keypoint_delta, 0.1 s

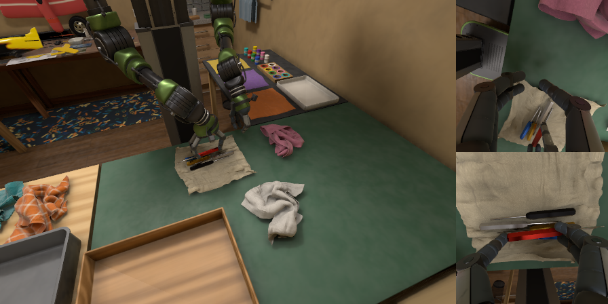R -96 547 572, -4 100 -2, -91 -4 -40, 76, tips 0 -47 145, 12 44 146, -12 49 146. L 32 537 697, 0 100 0, 54 0 -84, 22, tips 0 20 145, 12 -19 147, -12 -19 146. Base. Camera 600, -3 70 72, 100 4 0

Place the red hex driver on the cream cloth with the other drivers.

R533506521488499492513500509t500510499i500492500m500490500 L500500500502500496497500504t500500500i500499500m500500500 B500500500
